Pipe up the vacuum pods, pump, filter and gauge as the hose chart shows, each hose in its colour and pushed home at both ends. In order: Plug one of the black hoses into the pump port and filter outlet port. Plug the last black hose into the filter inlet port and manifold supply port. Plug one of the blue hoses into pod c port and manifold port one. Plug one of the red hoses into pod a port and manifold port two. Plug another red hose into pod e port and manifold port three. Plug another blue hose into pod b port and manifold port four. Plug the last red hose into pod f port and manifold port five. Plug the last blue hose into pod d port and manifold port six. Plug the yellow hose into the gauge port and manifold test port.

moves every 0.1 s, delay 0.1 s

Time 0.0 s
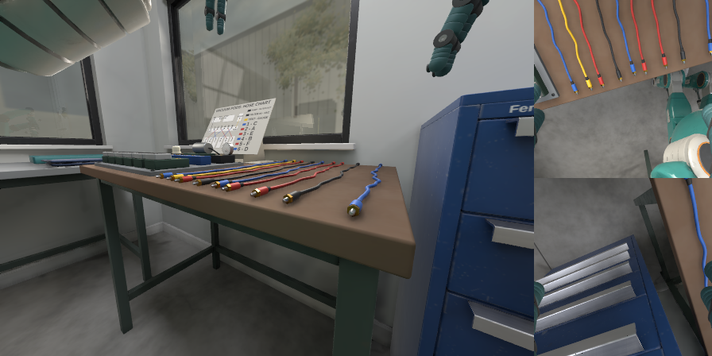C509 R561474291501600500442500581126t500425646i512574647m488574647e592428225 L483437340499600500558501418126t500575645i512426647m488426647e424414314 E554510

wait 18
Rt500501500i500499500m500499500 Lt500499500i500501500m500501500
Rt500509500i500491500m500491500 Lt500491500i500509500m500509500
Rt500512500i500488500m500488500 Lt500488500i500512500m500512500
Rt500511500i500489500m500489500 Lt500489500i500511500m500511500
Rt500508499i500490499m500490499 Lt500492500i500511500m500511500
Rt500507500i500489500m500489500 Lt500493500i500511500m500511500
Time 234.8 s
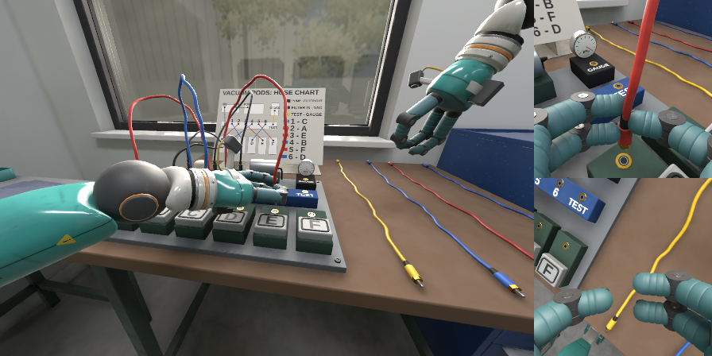C523 R566520334462591514587530540014t500484629i512515631m488515630e616492261 L506538332574526562564499423002t500512629i512494633m488491630e405532249 E500523

R528511494493514490500
R528511495493514490500 L500501500500500499500
R528511495493514490500
R528512495493514490500
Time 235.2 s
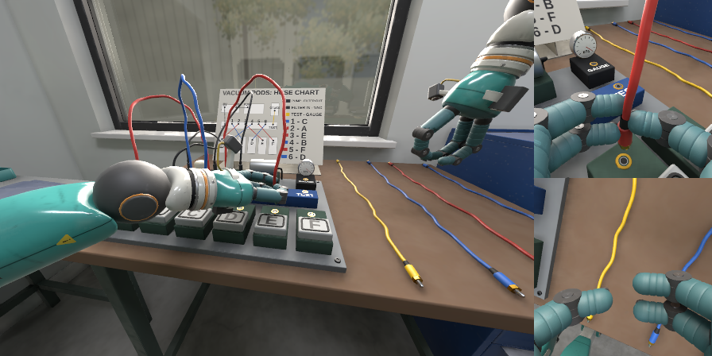C523 R578525332478597511597520517014t500484629i512515631m488515630e619489259 L506538332574525562564498423002t500512629i512494633m488491630e405532249 E500523

R527512495494514490500
R524514495494513492500
R521518496495511493500e499506499
R516523497496508494500
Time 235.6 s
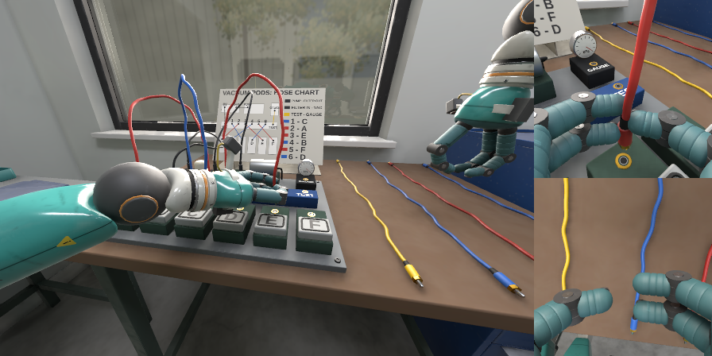C523 R590531329493600504600507495014t500484629i512515631m488515630e620488258 L506538332574525562564498423002t500512629i512494633m488491630e405532249 E500523

R511529497497506495500
R507533498
R503534499500501499500
R500523500
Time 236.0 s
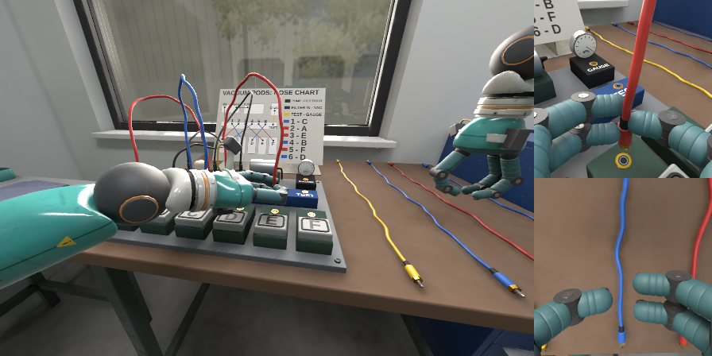C523 R596543328500600500599500486014t500484629i512515631m488515630e619492258 L506538332574525562564498423002t500512629i512494633m488491630e405532249 E500523

hold
R500500500
hold
L500500500
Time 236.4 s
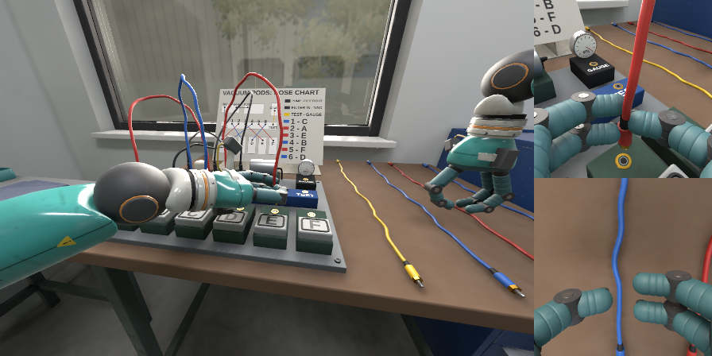C523 R596549328500600500599500486014t500484629i512515631m488515630e619495257 L506538332574525562564498423002t500512629i512495633m488491630e405532249 E500523

hold
hold
R500499500
hold
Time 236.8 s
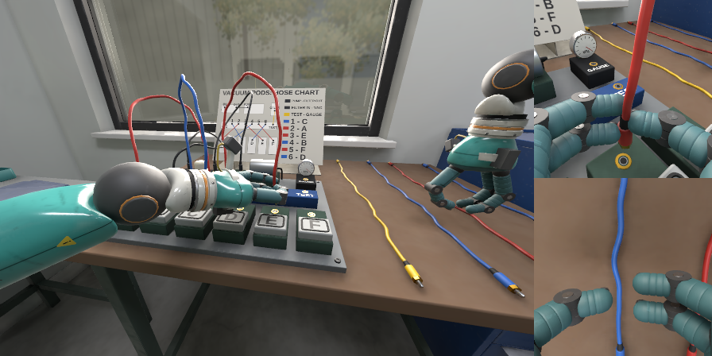C523 R596549328500600500599500486014t500484629i512515631m488515630e619495257 L506538332574525562564498423002t500512629i512495633m488491630e405532249 E500523

hold
hold
hold
hold
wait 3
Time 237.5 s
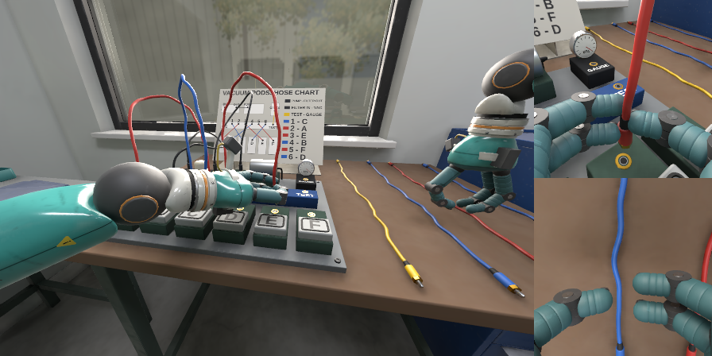C523 R596548328500600500599500486014t500484629i512515631m488515630e619495257 L506538332574525562564498423002t500512629i512495633m488491630e405532249 E500523

hold
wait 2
L501501500500501504500
L501502500500502508500
L501503499500502509500
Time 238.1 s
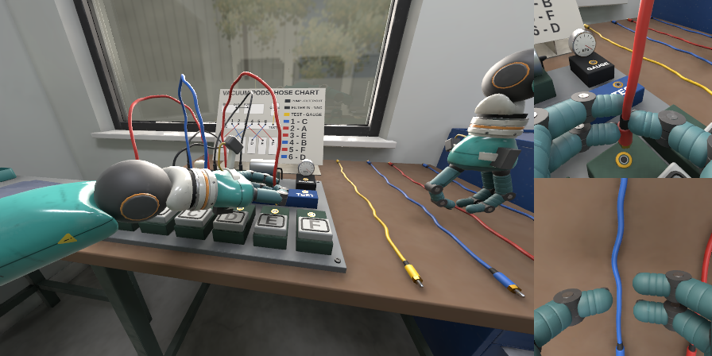C523 R596548328500600500599500486014t500484629i512515631m488515630e619495257 L506539332574528561564501423002t500512629i512495633m488491630e404532249 E500523

L501505499499502508500
L501505499499501505500
L500505500
L500507500
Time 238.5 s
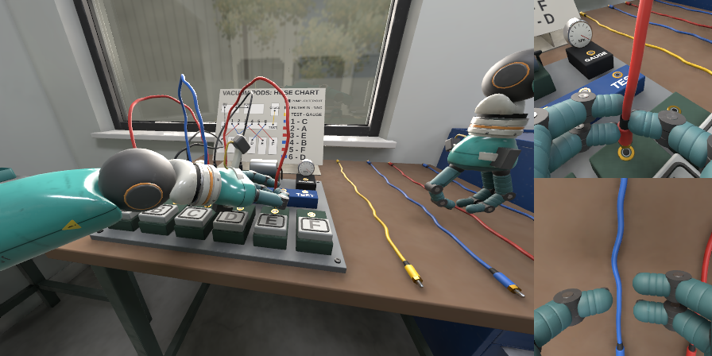C523 R596548328500600500599500486014t500484629i512515631m488515630e619495257 L506541332572535560562506422002t500512629i512495633m488491630e404529253 E500523

L500507500
L500505500
L500503500
hold
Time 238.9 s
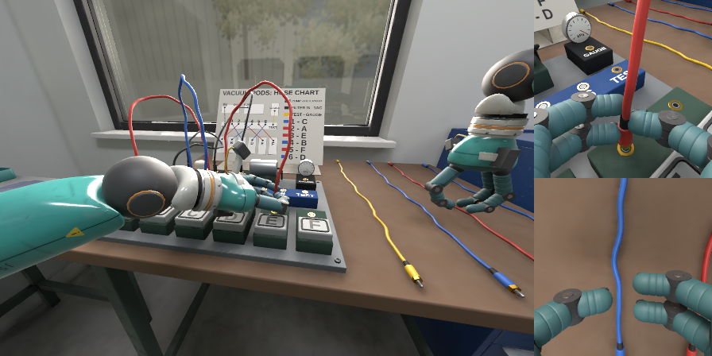C523 R596548328500600500599500486014t500484629i512515631m488515630e619495257 L507543332572535560562506422002t500512629i512494633m488491630e404529252 E500523

hold
hold
hold
hold
L499505500501500500500t500487493i500512491m500510495
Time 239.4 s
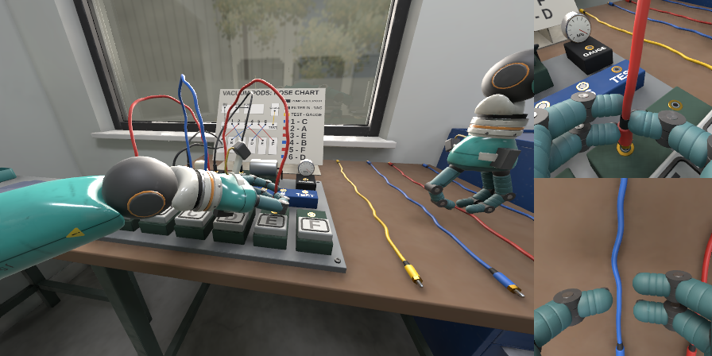C523 R596549328500600500599500486014t500484629i512515631m488515630e619495257 L507543332572535560562506422002t500512629i512494633m488491630e404529252 E500523

L499509500501500499500t500486492i500513490m500511494
L499513500
R501500501 L499515500i500514490
L498517500
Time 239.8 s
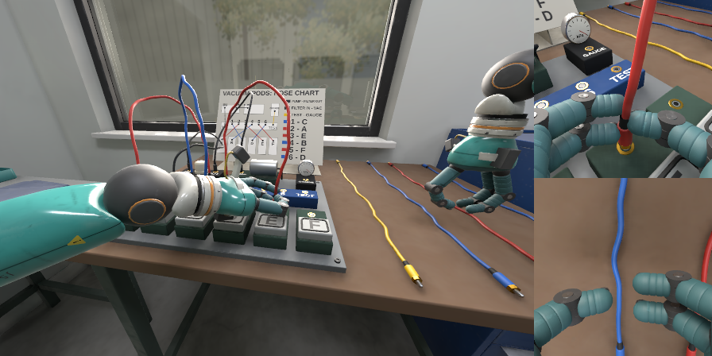C523 R596549328500600500599500486014t500484629i512515631m488515630e619495257 L507544332573533560562507421002t500511629i512495632m488491630e404530251 E500523

L498519500
hold
hold
L498511501
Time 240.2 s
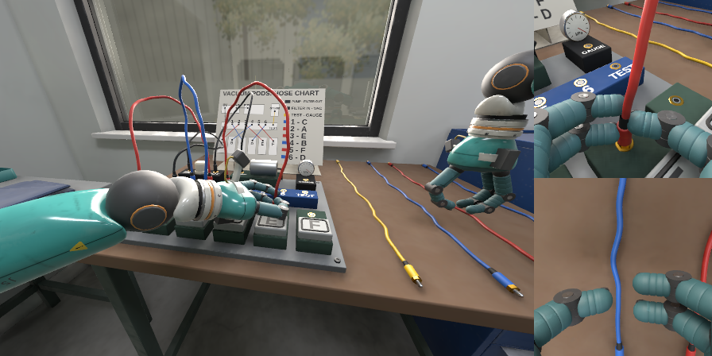C523 R596549328500600500599500486014t500484629i512515631m488515630e619495258 L507545332573532560562507421002t500511628i512495632m488491630e405531251 E500523

L498508501
L499507501
hold
hold
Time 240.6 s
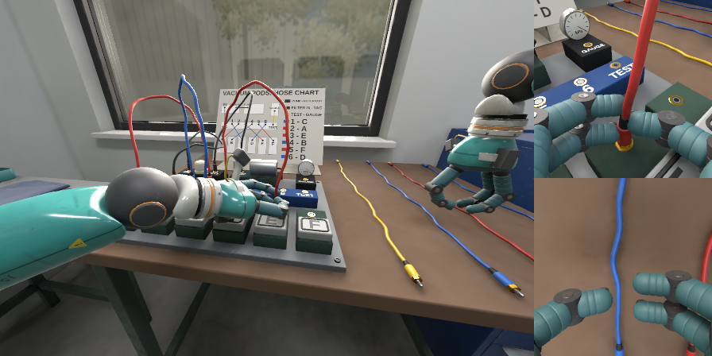C523 R596549328500600500599500486014t500484629i512515631m488515630e619495257 L507545332573533560562506421002t500511628i512495632m488491630e405531251 E500523

hold
L499503501
L500499501500500500500
L500499501
Li500513491
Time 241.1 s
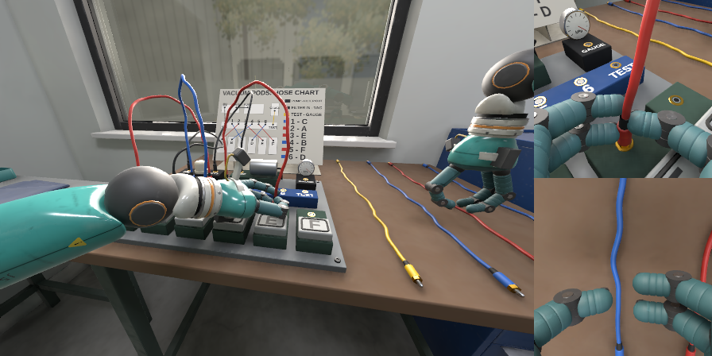C523 R596548328500600500599500486014t500484629i512515631m488515630e619495257 L507545331573534560562506421002t500511628i512495632m488491630e405530251 E500523

Lt500492495i500507494m500506496
Lt500501499i500495497m500497499
Lt500508500i500488498m500491500
Lt500509501i500487498m500490501
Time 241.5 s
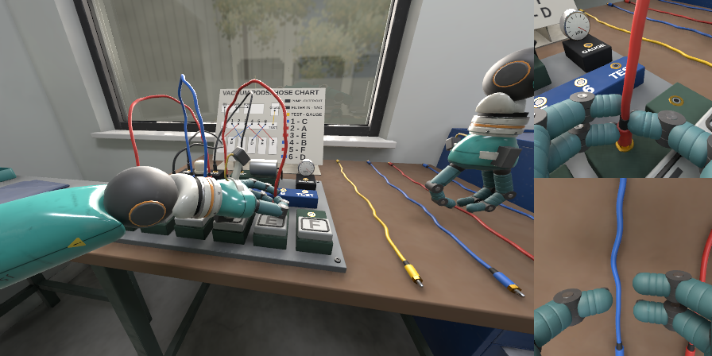C523 R596548328500600500599500486014t500484629i512515631m488515630e619494257 L507545331573533560562506421003t500512628i512493632m488490630e405531251 E500523

Lt500509502i500489499m500492501
Lt500503501i500495500
L500501499m500499500
Li500501501
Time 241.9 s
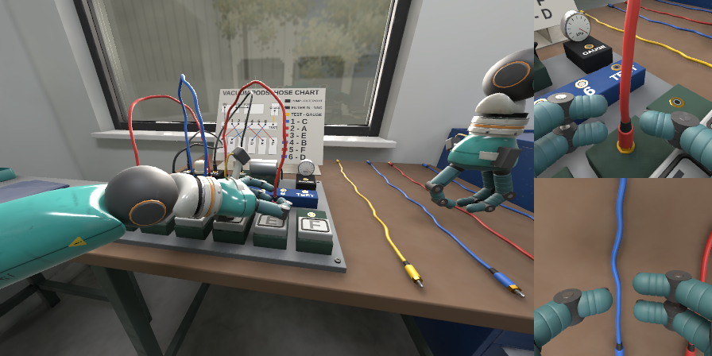C523 R596548328500600500599500486014t500484629i512515631m488515630e619495257 L507544332573533560562506421023t500521630i512480630m488481630e405530251 E500523

hold
hold
R497512500499497500500 L490499491
R494523500499493500500 L479497482
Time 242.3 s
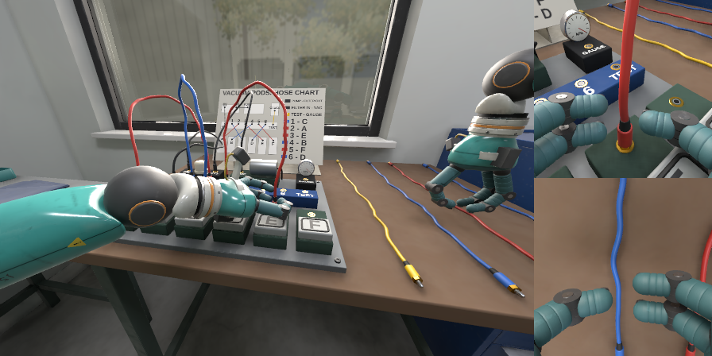C523 R596549328500600500599500486014t500484629i512515631m488515630e619495257 L506544331573533560562506421022t500520629i512481631m488481630e405530251 E500523

R494526499500493500500 L473495478
R496521500500495500500 L474490478
R499517500 L476483480499501501500
R500514500 L479475483498501503500
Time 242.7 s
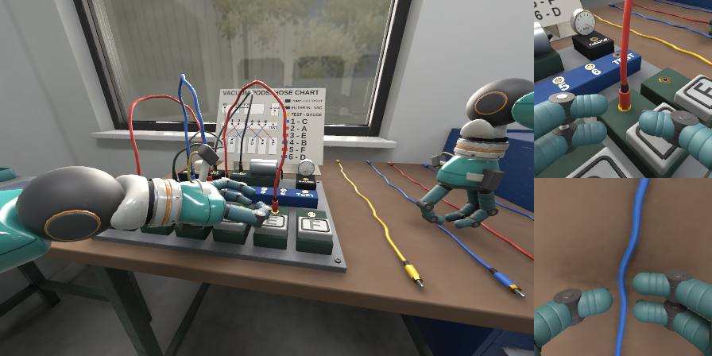C523 R594559328500600499600500495014t500484629i512515631m488515630e617498258 L495541322573534560562506422022t500520629i512481631m488481630e394529243 E500523

R500511500 L483466487496501505500
R500507500t500505500i500496500m500496500 L488460491494501506500
R500503500t500506500i500495500 L494453497493502509500
Rm500495500 L500449501492503511500
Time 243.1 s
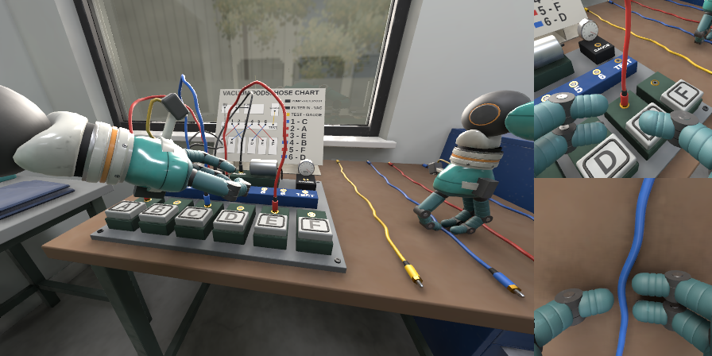C523 R594562329500600499600500495010t500486629i512514630m488513630e616500258 L488526317570543556560506420022t500520629i512481631m488481630e385518245 E500523

Rt500504500i500496500m500495500 L504446504491503510500
Ri500496501 L505447505492502509500
Rt500503501i500496501m500495501 L507448506494502508500
Rt500504500i500496500m500495500 L509447507495502506500
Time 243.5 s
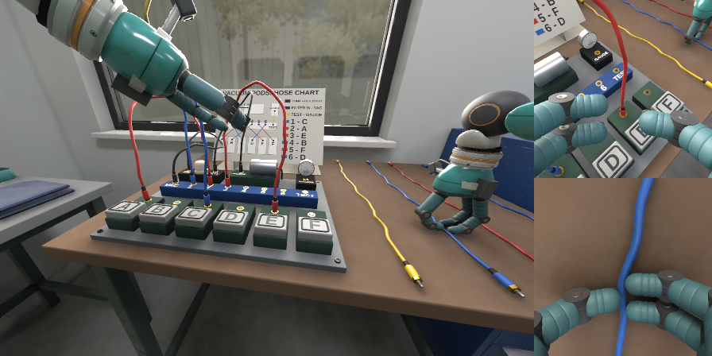C523 R594562329500600500600500495003t500490629i512510630m488509631e616500258 L489504318565559548556506418022t500520629i512481631m488481630e386498262 E500523

Rt500499500i500495500m500494500 L512448508497501504500
Ri500494499m500494499 L513449509498500502500
Rm500494499 L514450510
Ri500494499m500494499 L513454510
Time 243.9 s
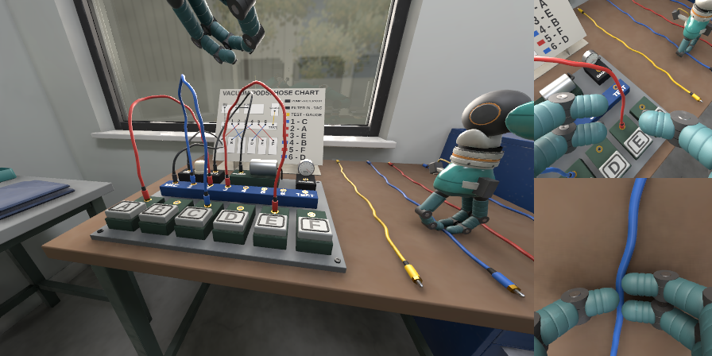C523 R594562329501600500600499495001t500488630i512507631m488506631e616500258 L494482322562565545555505417022t500520629i512481631m488481630e394482274 E500523

L508471506
Ri500497500
Rt500504498i500498498m500497498 L500500501
Rt500507497i500496497m500495497
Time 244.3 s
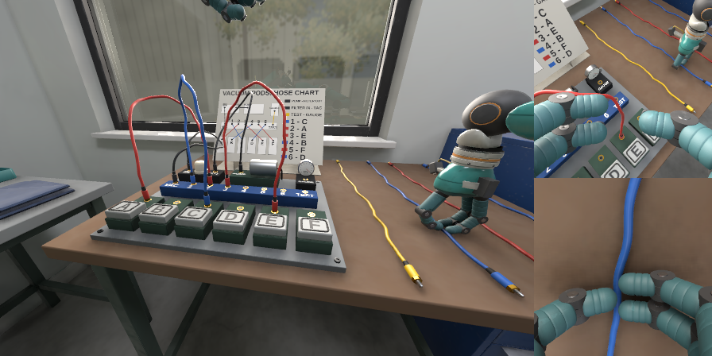C523 R594562329501600500600499495001t500487630i512505631m488504632e616500258 L497472323562565545555505417022t500520629i512481631m488481630e400473278 E500523

Rt500508496i500494497m500494496
Rt500508496i500494497
Lt500501500i500499500m500499500
R500494500 L511501501503501496500i500498500
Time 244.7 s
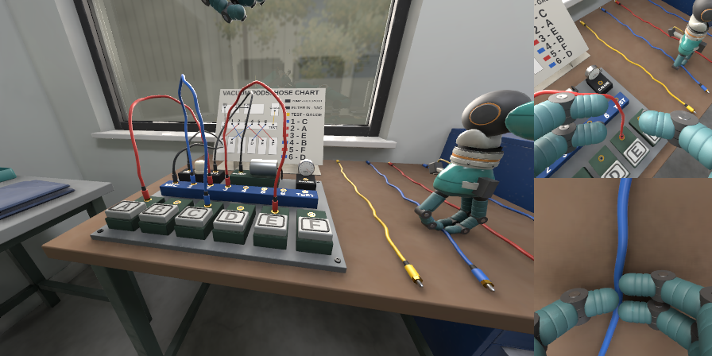C523 R594562329500600500600500495000t500488630i512505631m488503631e616500258 L497472324562565545555505417022t500520629i512481631m488481630e400473278 E500523

R500479500500500500500 L529501502506502490500
R500467503502499501500 L540502502508503486500
R498466504504498502500 L543502502509503485500
R496470505507496503500 L543503503508502486500
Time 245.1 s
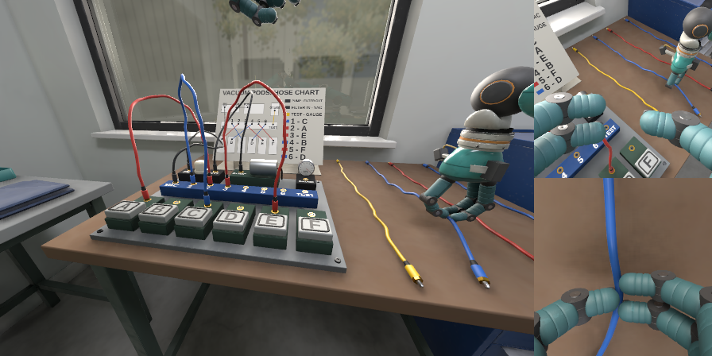C523 R594552329500600501600500496000t500489630i512506631m488503631e618497258 L510472324572550548553504415024t500521630i512480631m488480630e404479280 E500523

R495473507509495504500e508495493 L543503503506501487500
R495475510511494506500 L544505504503500488500
R494476511513493507500 L545507506499499490500
R493476512515492507500 L546508507495498493500
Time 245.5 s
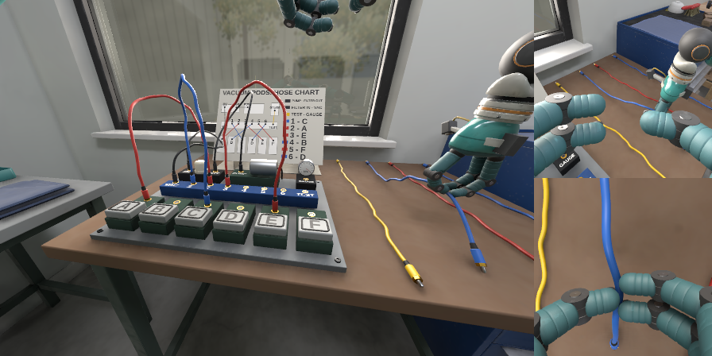C523 R591540333492598516600507505000t500489630i512506631m488503631e621493255 L529473325580533549552500415025t500521630i512479631m488480630e416489283 E500523

R492477512516492508500 L547509508491497496500
R492477512515492508500 L546513509489496497500
R493478512515492507500 L543516510488496498500
R493477513516492507500 L537522509489496499500
